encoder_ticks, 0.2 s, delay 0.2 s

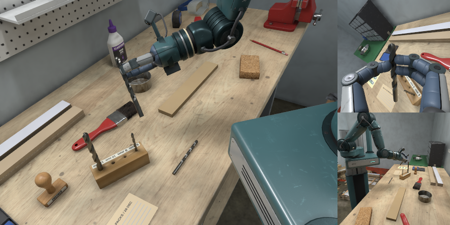R joints 32 -81 37 127 131 66 -41, 339 346 222, -6 97 -23, 81 -8 -58, 3, tips 0 -10 107, 10 8 108, -10 8 108. Torso joints 799. Camera -100 314 494, 73 -10 -68, -20 -98 -8
2415,1126,2473,3489,3539,2798,1580,3,0,-10,107,10,8,108,-10,8,108,799

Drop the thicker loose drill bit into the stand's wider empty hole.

2318,1146,2775,3252,3526,2987,1405,0,0,-2,102,10,0,104,-10,0,104,799
